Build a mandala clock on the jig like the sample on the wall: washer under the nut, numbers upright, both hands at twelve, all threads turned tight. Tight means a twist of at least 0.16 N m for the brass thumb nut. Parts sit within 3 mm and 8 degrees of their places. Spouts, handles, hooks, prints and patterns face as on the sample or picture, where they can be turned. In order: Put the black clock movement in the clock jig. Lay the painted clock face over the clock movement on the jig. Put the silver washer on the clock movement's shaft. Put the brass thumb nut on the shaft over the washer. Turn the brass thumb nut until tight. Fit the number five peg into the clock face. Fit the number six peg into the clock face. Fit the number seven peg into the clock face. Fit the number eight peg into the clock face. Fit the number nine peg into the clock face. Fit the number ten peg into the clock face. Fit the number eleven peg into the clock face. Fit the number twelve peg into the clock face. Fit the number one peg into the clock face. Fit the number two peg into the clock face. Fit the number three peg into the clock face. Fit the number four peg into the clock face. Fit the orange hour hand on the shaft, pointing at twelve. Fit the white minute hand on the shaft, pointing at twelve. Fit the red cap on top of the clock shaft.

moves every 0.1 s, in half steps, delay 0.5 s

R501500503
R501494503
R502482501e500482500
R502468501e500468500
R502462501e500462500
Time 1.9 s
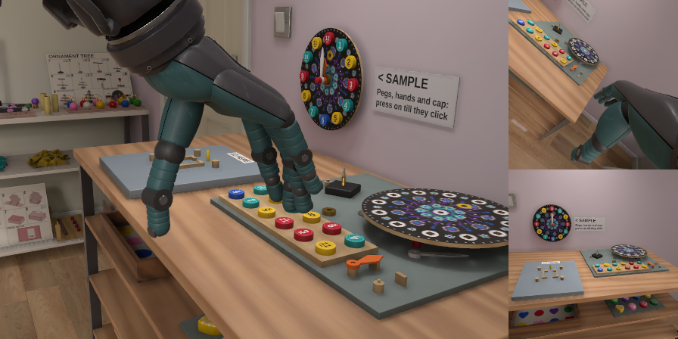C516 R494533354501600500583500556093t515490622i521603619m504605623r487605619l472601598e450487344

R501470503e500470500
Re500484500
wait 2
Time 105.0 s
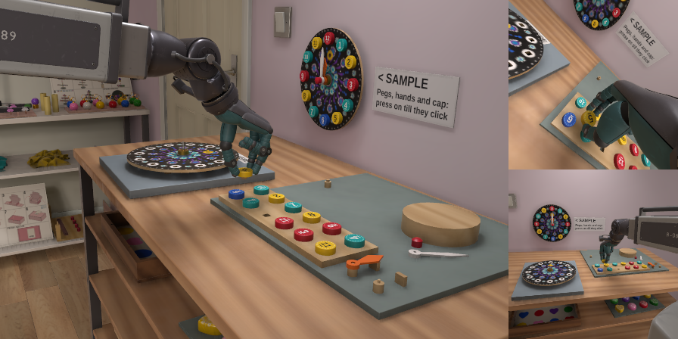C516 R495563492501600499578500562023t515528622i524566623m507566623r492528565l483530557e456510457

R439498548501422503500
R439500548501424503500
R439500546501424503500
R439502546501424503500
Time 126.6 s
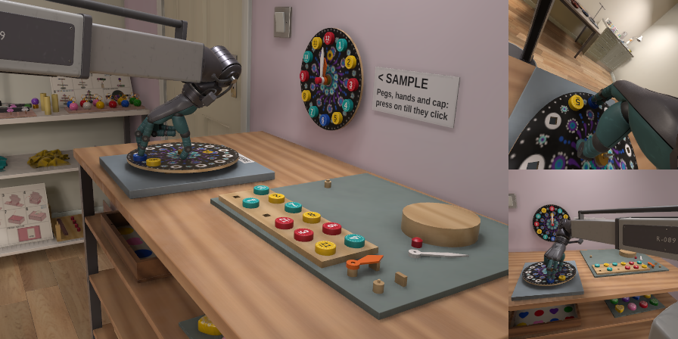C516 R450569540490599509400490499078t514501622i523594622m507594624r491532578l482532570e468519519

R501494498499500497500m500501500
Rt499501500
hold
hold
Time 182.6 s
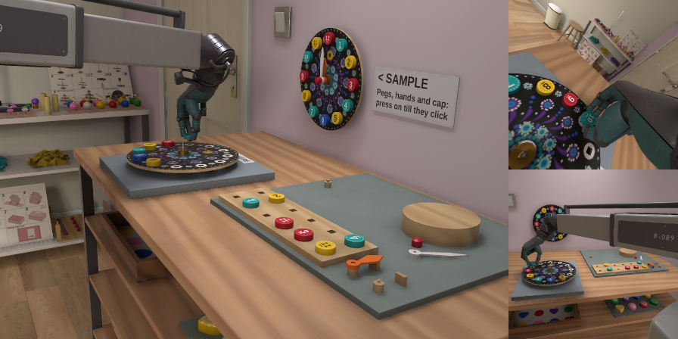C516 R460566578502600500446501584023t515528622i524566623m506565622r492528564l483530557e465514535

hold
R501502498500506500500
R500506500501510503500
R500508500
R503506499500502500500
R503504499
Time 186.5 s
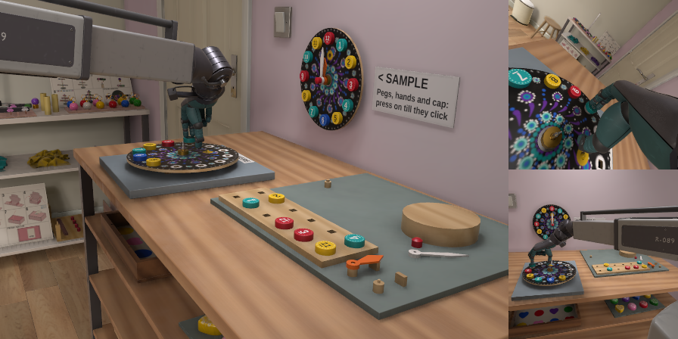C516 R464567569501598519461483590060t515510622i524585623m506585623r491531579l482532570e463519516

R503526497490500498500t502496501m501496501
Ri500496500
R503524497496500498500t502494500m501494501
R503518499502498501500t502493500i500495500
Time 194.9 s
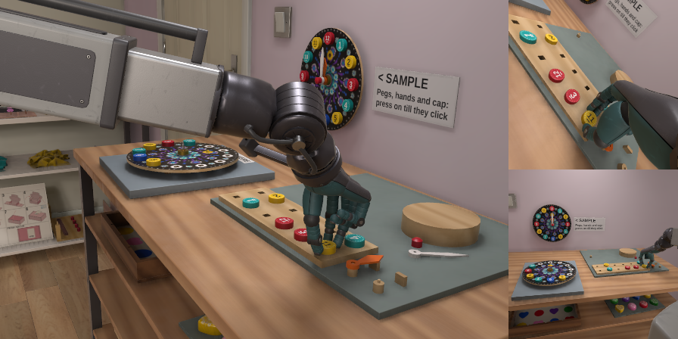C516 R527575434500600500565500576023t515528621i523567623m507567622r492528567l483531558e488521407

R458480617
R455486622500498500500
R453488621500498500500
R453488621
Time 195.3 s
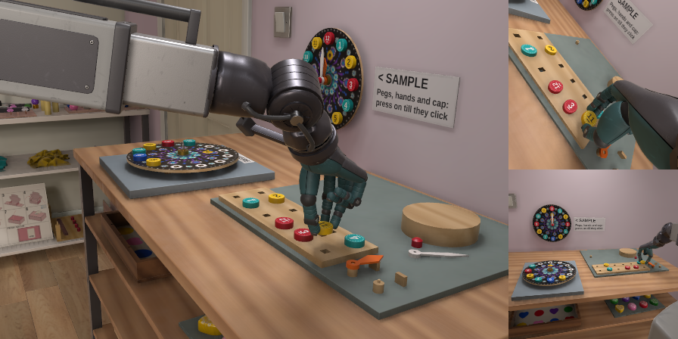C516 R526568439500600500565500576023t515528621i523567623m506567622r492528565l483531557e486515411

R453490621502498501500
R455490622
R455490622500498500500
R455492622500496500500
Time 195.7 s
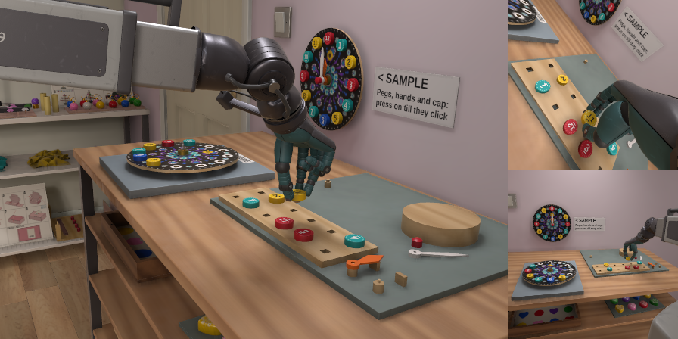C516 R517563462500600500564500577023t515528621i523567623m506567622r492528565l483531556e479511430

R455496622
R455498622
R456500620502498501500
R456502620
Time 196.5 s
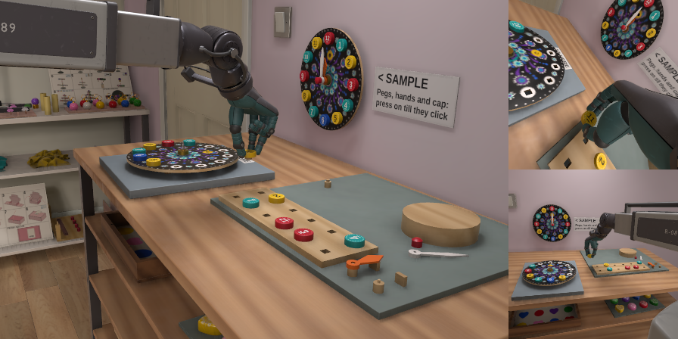C516 R496560514500600499562501578023t515528621i523567623m506567622r492528565l483531556e464508474

R458510617
R460514611502498501500
R467518588
R479520561
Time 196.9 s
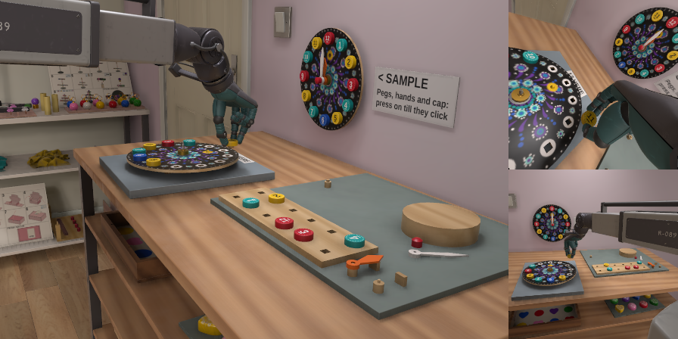C516 R486560540500600499561501579023t515528621i523567623m506567622r492528565l483531556e457508497

R489516530
R497510507
R501504498
hold
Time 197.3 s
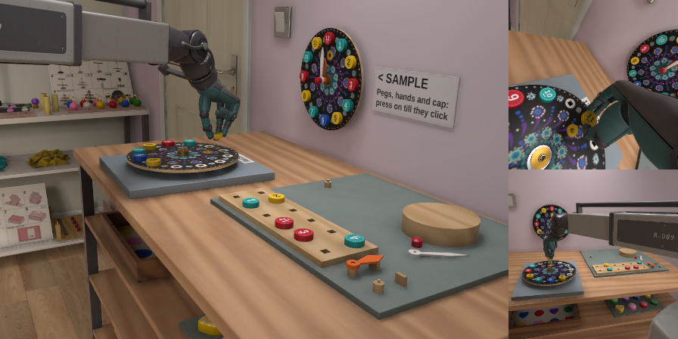C516 R477562566500600500560500580023t515528621i523567623m506567622r492528565l483531556e451510520

hold
hold
hold
hold
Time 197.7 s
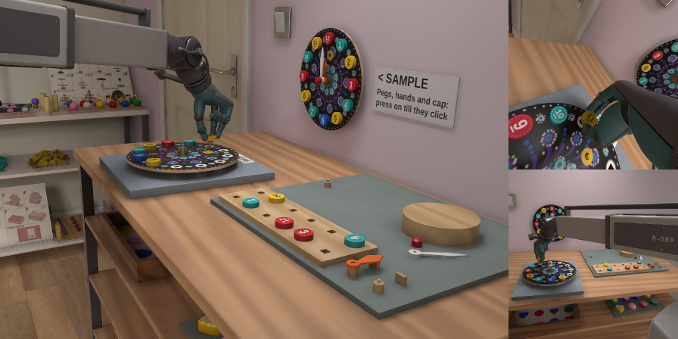C516 R473566574500600500559500580023t515528621i523567623m506567622r492528565l483531556e448514527

Rt501517495m499493498
hold
hold
hold
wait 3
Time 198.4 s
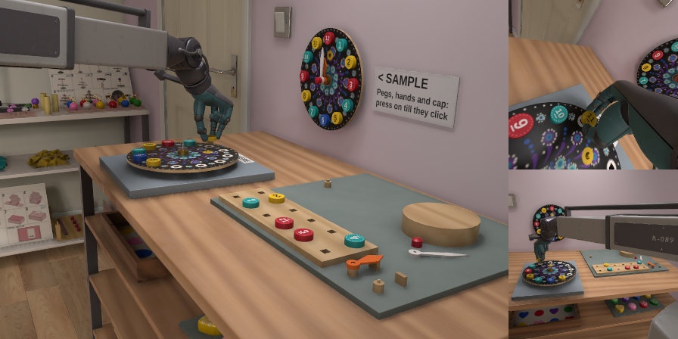C516 R473566574500600500559500580023t515529621i523567623m506567622r492528565l483531556e448514527

R499502497501510498500
R496506498503520499500
R496508500503516499500
R500508500
R503506499500502500500
Rt501512496i499492498m500494498
Rt500504499i500497500m500498500r500500499
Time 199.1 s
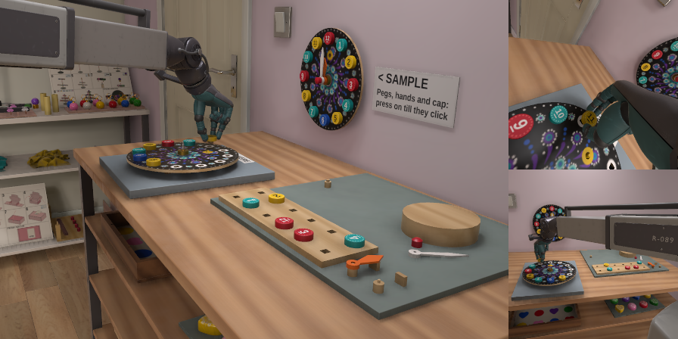C516 R473566574500600500561500579023t514529622i523567623m506567622r492528565l483531556e448514527

Rt500499500i500501500m500501500r501500500
Rr499500500
Rt500499500i500501500m500501500r499500500
Ri500501500m500501500
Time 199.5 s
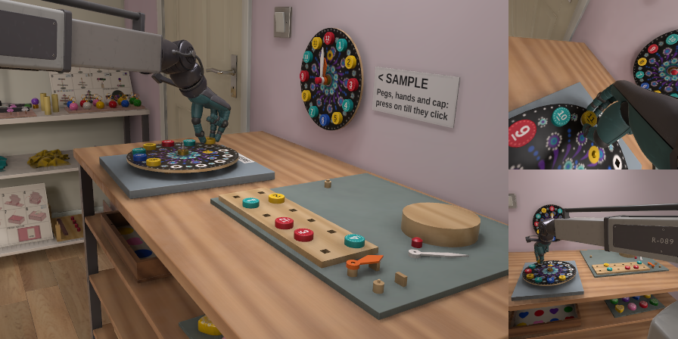C516 R473568574501600502567498574023t514529622i523567623m506567622r492528565l483531556e445516528

Rt500497500i500503500m500503500
Rt500496500i500503500m500504500r500500499
Rm500503500r500500501l500500501
Ri500502500r500502505l500499505
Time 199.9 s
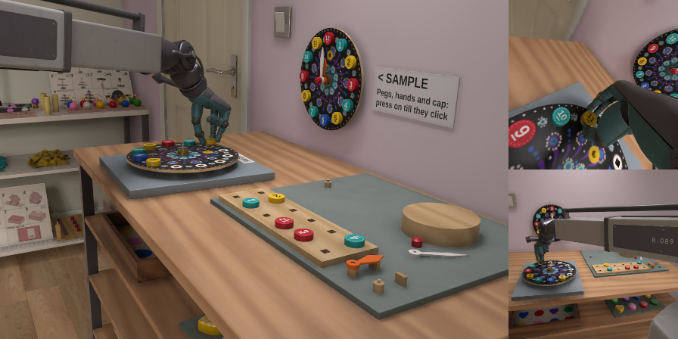C516 R473568574501600501567499574027t514527622i524568623m506568623r492528565l483531557e445516528

Rt501499500r500501506l500500509
R503492499t501496500i500505500m501504500r500501504l500500506
R503484499t501492500i500508500m501508500r500501503l500501508
R501482498t500490500i500510500m500510500r500501503l500501506
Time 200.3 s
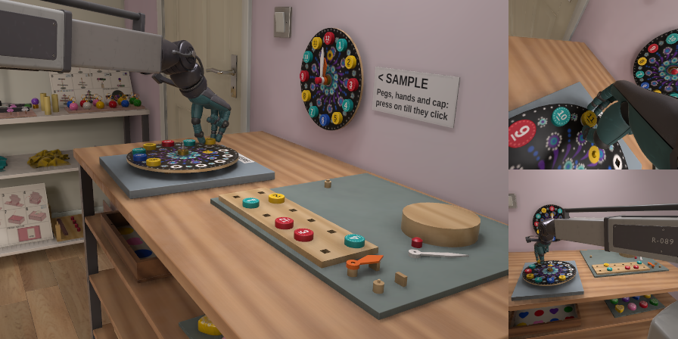C516 R473568574501600501567499574031t514525622i524571623m506571623r491528565l483531557e445516528

R501486498t500490500i500509500m500509500r500501503l500501506
Rr500501503l500501502
Rr500501503l500501502
Rt500499500l500501502
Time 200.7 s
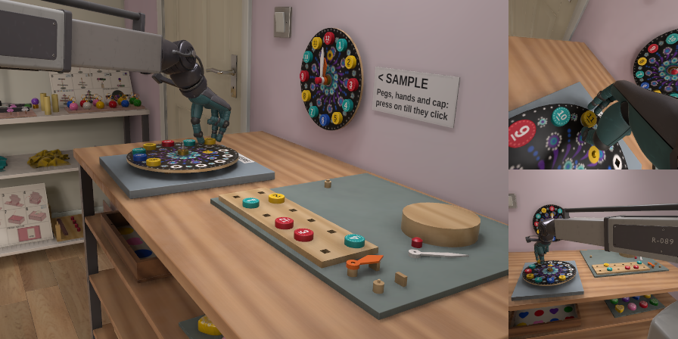C516 R473567574501600501567499574036t515522622i524573623m506573623r492530571l482531563e445515528

hold
hold
R496500494502506496500
R487502490501512492500
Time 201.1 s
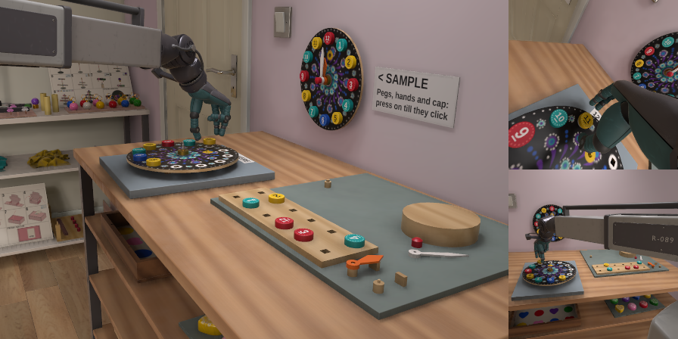C516 R473565574501600501567498574058t515511622i524584623m506584623r492531576l482531569e445513528

R473504482502520484500
R466506477502524479500
R468506478504524480500
R476508484502518484500
R489508491502510490500
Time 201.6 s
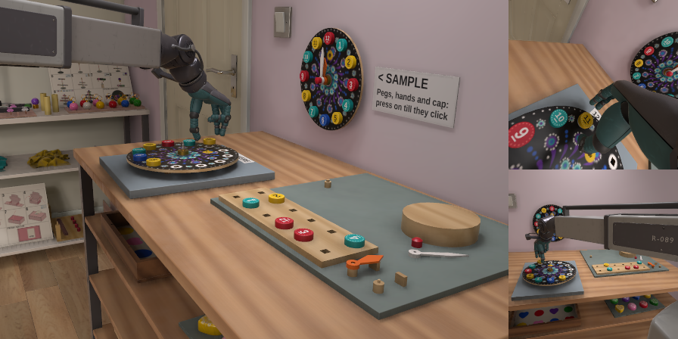C516 R472565574502600502568498573060t515510622i524585623m506585623r492532578l482532570e444513528

R497508497
R501510498
R503512499
R503522499494502508500
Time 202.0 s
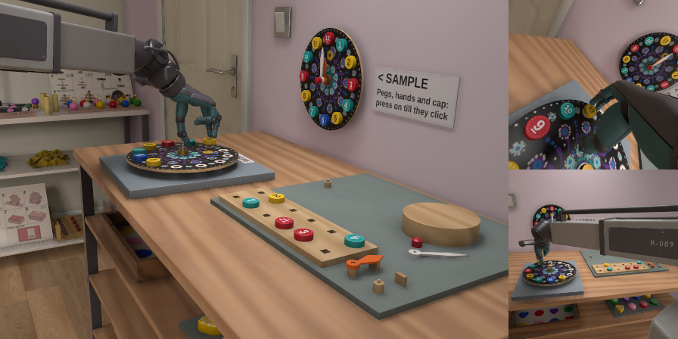C516 R466566570515599503578487561060t515510622i524585623m506585623r492532578l482532570e431517525

R500532500488502519500
R498530499489502517500
R499526497i500497500m500497501
Rt502496501i500496500
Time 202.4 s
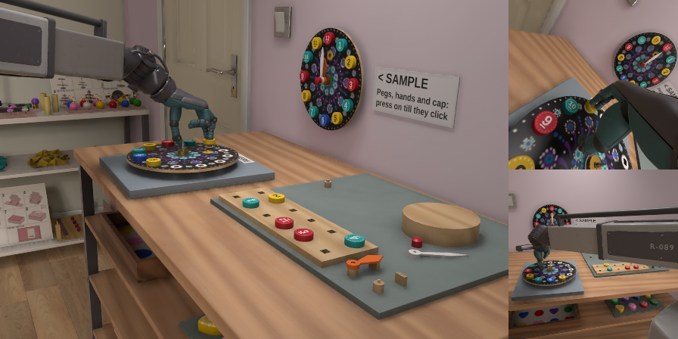C516 R465567569519598503580483558060t515510622i524585623m506585623r492532578l482532570e426519525

R501524498i500494500m500495501
R503516499498498499500t502495501m500494501
R504506500502498494500t502494501i500493501
R504494500505498493500t502495501m501494501
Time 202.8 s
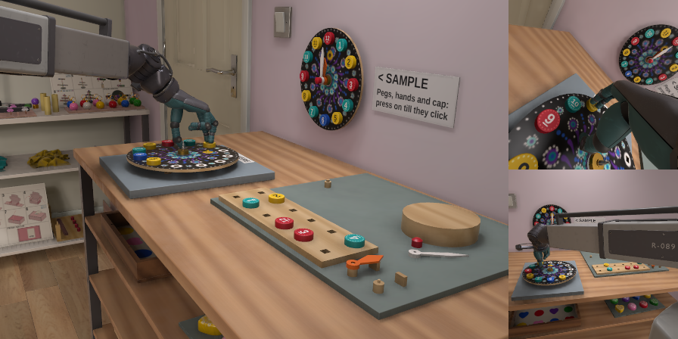C516 R464569568513599499582490557061t514513621i523588623m506588622r492532578l482532570e429519527

R504484500t502495501m501497500
R504476500503500503500i500502500m500502500
R504474500502502512500t500501500
R504480500499500513500t499503500i500503500
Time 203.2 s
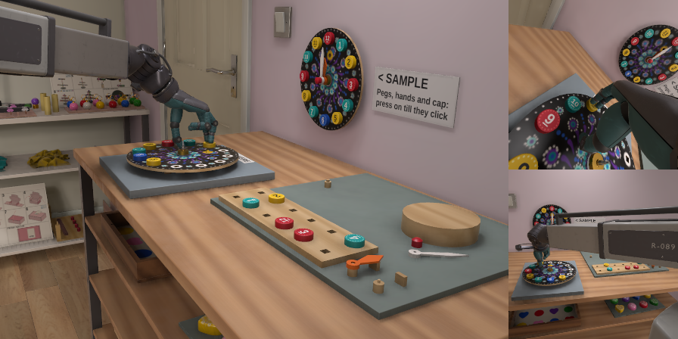C516 R464569569514599499581488557060t514512622i523587622m506587623r492532578l482532570e428519527

R504488502496500509500
hold
hold
hold
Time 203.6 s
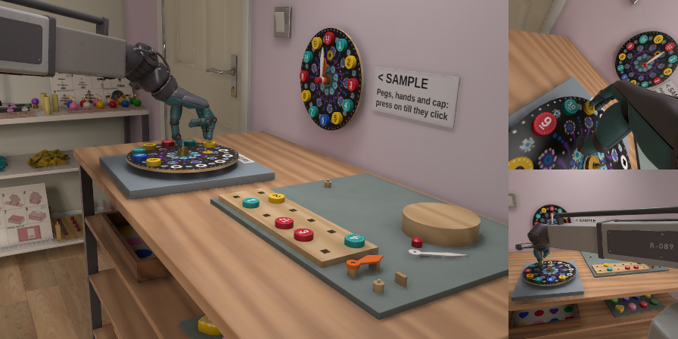C516 R465566569516599502580485558060t516507623i523582623m507582623r492532578l482532570e428517525

R509492484500508500500t500505500m500496500
R517484466499516502500t500506500i500496500m500495500
R527478440501530503500i500493500m500495500
R539478417501542503500i500492500m500494500
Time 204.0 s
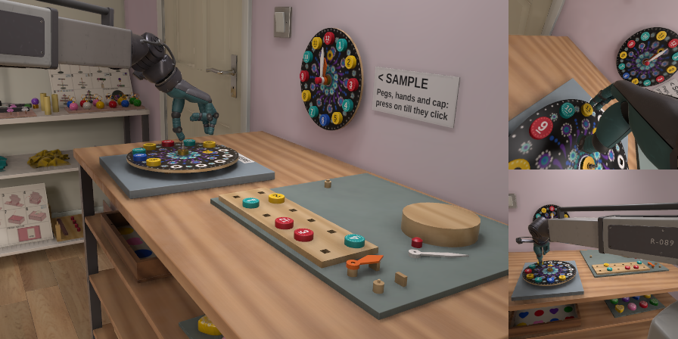C516 R465563569510599501582491557060t515510623i523585623m506584623r492532578l482532570e430513527

R546484400499548502500i500493500m500494500
R549492393499550502500i500500499
R548498390499552502500t500502500i500500499
R551500389499554502500t500503500i500498500
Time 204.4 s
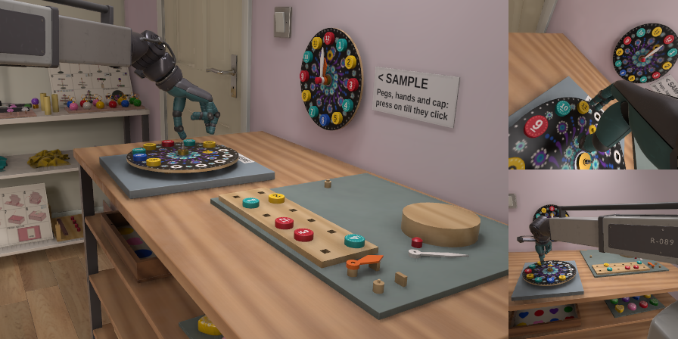C516 R466562566510600500585492553055t515513623i523584623m506582623r492532578l482532570e431512525

R551500389499554502500t500504499i500497500
R551500389499552502500t500501499i500499500
R551502389499552502500t500506499i500497500m500497499r500499498l501500499
R551504389499554502500t499501500i501500500m500500499r500499500l501500500
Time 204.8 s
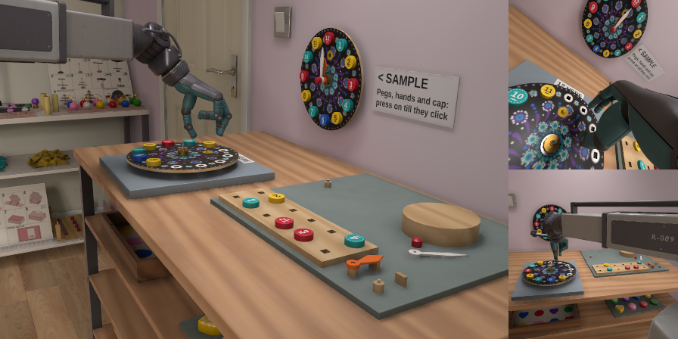C516 R476558543507600498598494518045t515516623i523577623m506575623r492532578l482532570e436508512

R549506388499554502500m500501500
R549506388499552502500i500501500l500500501
R552510387502552501500
R552514387502554501500
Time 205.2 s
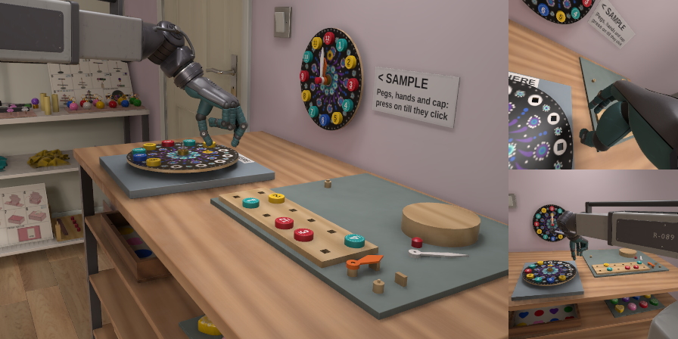C516 R486558520504600497598495480041t516519622i523575623m506574623r492532578l482532570e445508501

R551516389500554500500
R548518390500552500500
R547520392500552500500
R545522397500550500500
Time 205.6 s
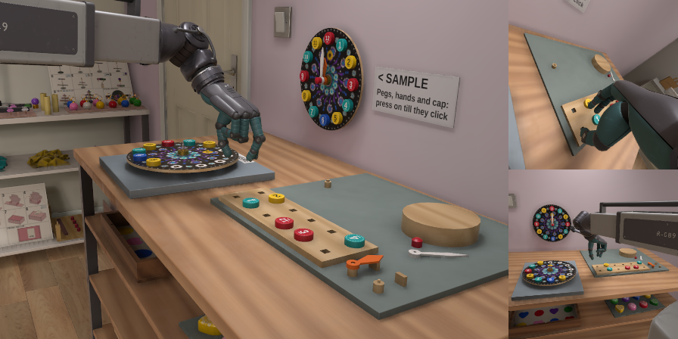C516 R495559500501600497586497448039t515521622i524574623m506574623r492531578l482532570e453508492

R538524420500538500500
R528524444500526500500
R513518473500514500500
R504512491
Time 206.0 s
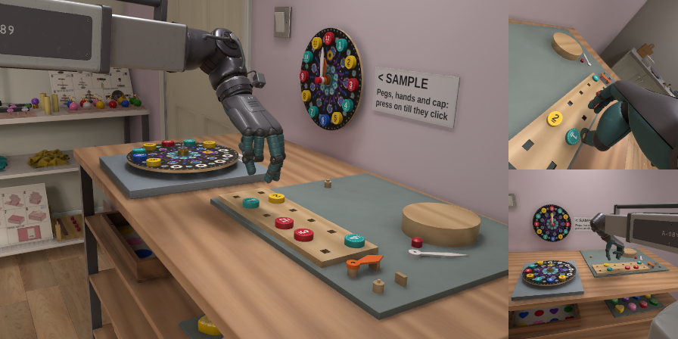C516 R506563473500600499556499417040t515520622i524575623m506575623r492531578l482532570e471511476

hold
R503502499
hold
hold
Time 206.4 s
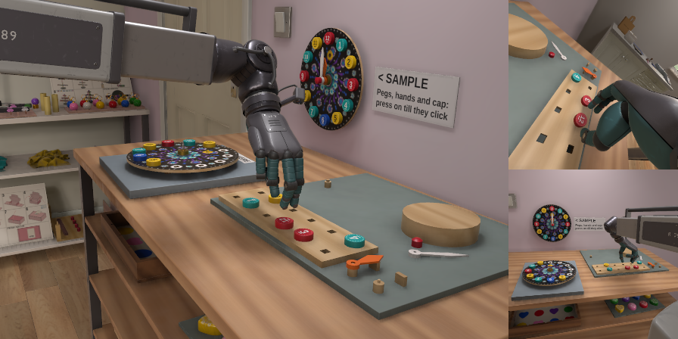C516 R513567459500600500535500406040t515520622i524575623m506575623r492531578l482532570e479514469

hold
R502504501
R502510501
R503518503
R503526503
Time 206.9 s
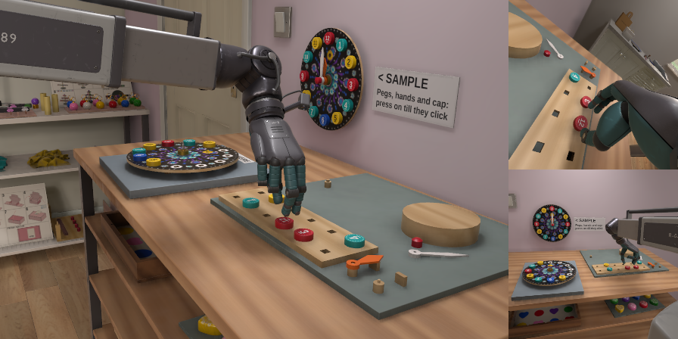C516 R513568458500600500533500406040t515520622i524575623m506575623r492531578l482532570e480516468

R502528501
R502524501
R502516501
R503510499
hold
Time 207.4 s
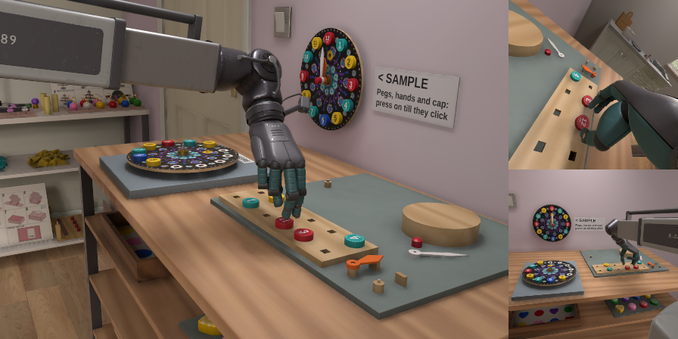C516 R513570458500600500533500406040t515520622i524575623m506575623r492531578l482532570e481517469

hold
R500502500t500502500i500499500m500498500
Rt500506500i500495500m500494500
Rt500509500i500492500m500491500
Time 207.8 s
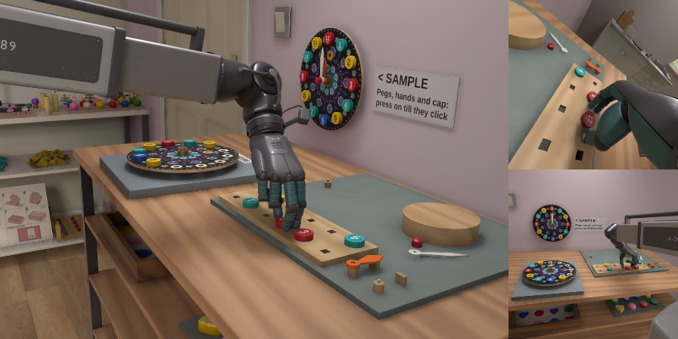C516 R513575459500600500533500406040t515520622i524575623m506575623r492531578l482532570e481521469

R503502499t500512500i500490500m500490500
Ri500495500m500495500
Rt500499500i500495500m500500499
Rt501507497m500496498r500500498l501500500
Rt502515495i499493498m500491497r500499496l501500497
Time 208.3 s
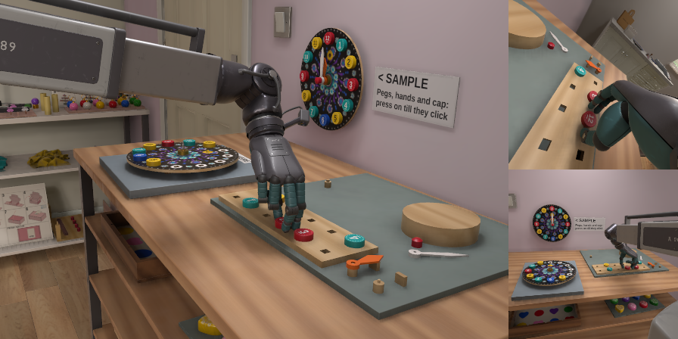C516 R513576459500600500533500406037t515521622i524573623m506573623r492531578l482532570e481522469

Rt503522492i498491497m500489496l502499496
Ri498491497r500499496
Rt502521493i498490498m499490496r500499496l502499496
Ri499490498r500499496l501499496
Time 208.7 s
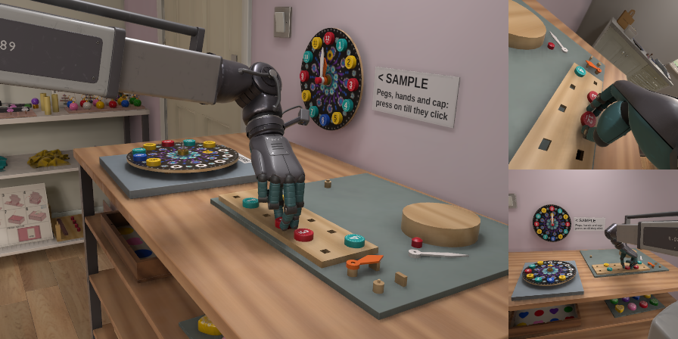C516 R513575459500600500533500406026t515526623i524566623m506567624r492531578l482532570e481521469

Rr500499496l501499496
Rr500499496l501499496
R502496501r500499496
R502490501r500499496l500500498
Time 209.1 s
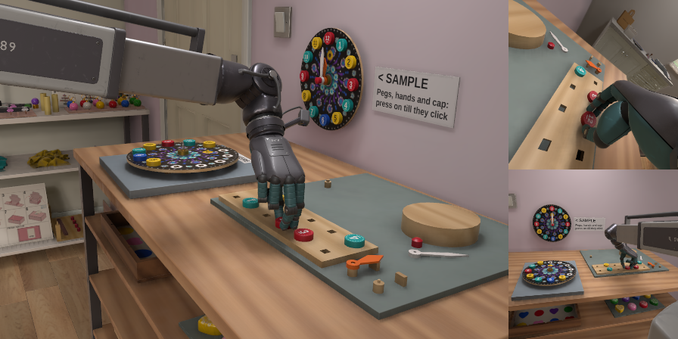C516 R513576459500600500533500406023t515527622i524565623m507565623r492530575l483531567e481522469

R501480498r500499496l500501498
R499470502500498500500
R498466514500486500500r500500497l500501499
R493466532500472500500
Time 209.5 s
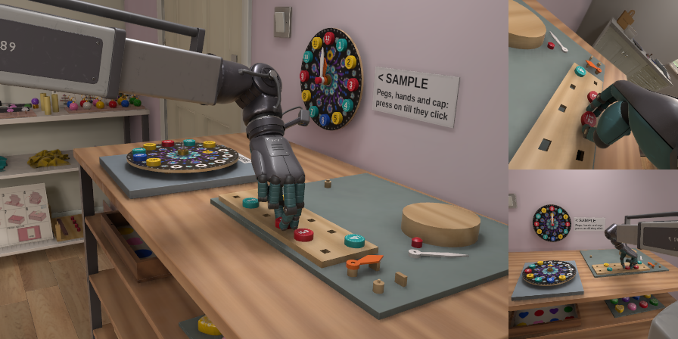C516 R514576459500600500533500406023t515527622i524565623m506565623r492529571l484530562e481522469

R485472557500452500500
R478476578500434500500r500501497l500500499
R476480588502424501500
R476482589502420501500
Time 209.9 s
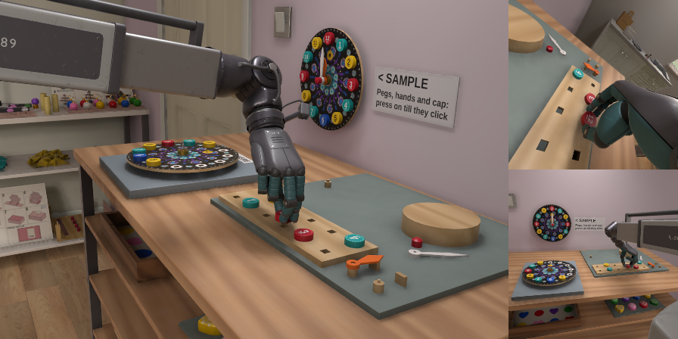C516 R513572459500600500533500406023t515527622i524565623m506565623r492528567l483530558e480518469

R475486591502420501500
R475488591502420501500
R475488591502420501500
R475488591504420500500
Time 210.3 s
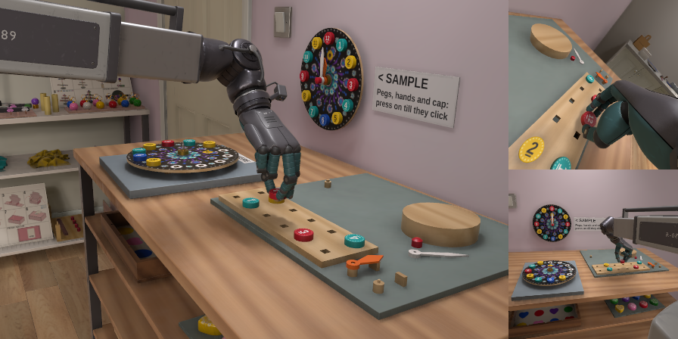C516 R510565470500600499562499422023t515527622i524565623m506565623r492528566l483531557e471513473

R474492593504422500500
R475494591504422502500
R474496593504420502500
R473496595504418502500
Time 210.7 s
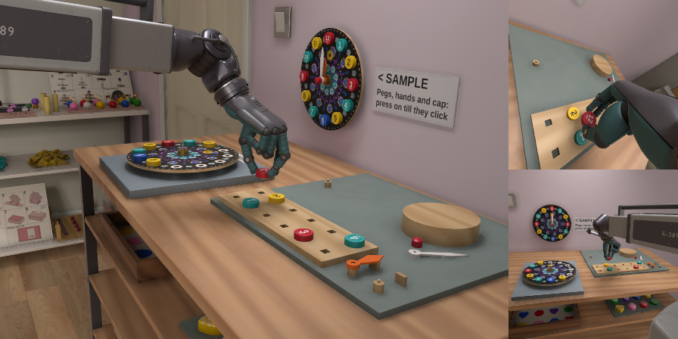C516 R505562489500600499595500469023t515527622i524565623m506565623r492529564l483531556e460510477

R472500597504416502500
R475502596504416502500
R475504596504418502500
R475504596504418502500
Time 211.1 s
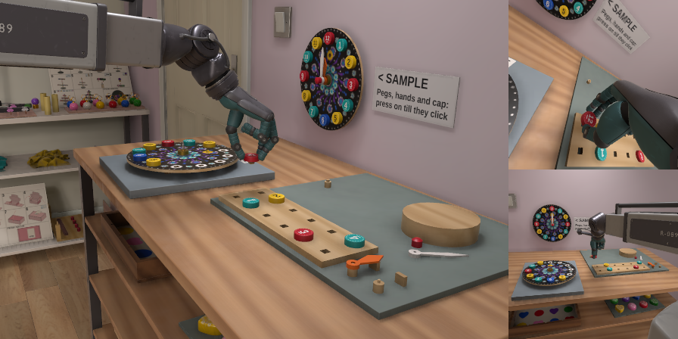C516 R499560509500600499597500525023t515527622i524565623m506565623r492529564l483531556e456508480

R476506594503418503500
R477506592503420503500
R477510592503422503500
R476512588503426503500
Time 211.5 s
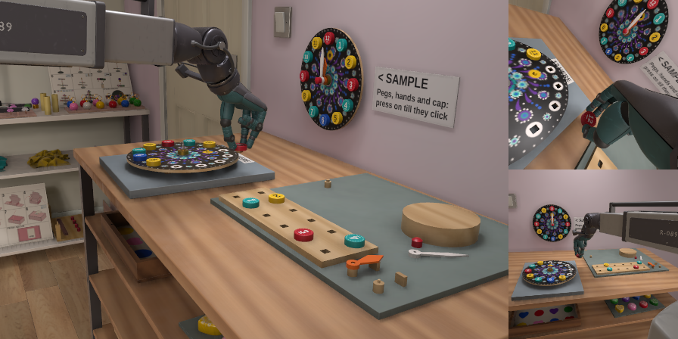C516 R492560529500600499565500576023t515527622i524565623m506565623r492529564l483531556e461508487

R482518568503440503500
R489520547503456503500
R494518524501476503500
R499512508t502519494i498489498
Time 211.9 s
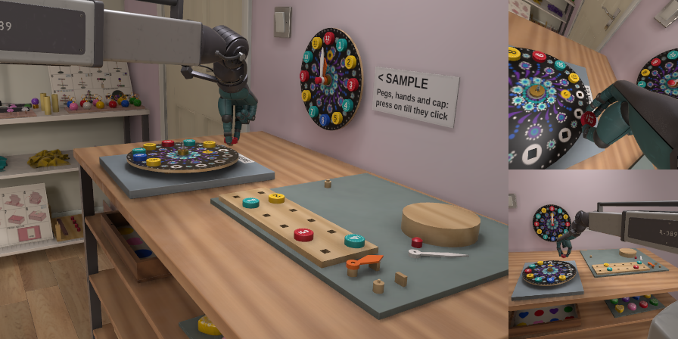C516 R487561549500600499512501599023t515527622i524565623m506565623r492529564l483531556e471509502

hold
hold
hold
hold
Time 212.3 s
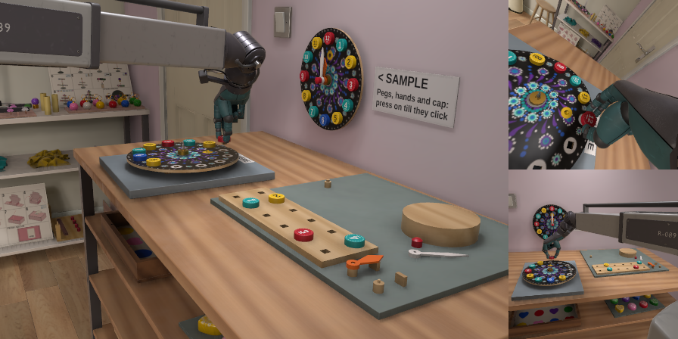C516 R483564564499600500469500595023t515527622i524565623m506565623r492529564l483531556e479513519

hold
hold
hold
R501502498501504503500
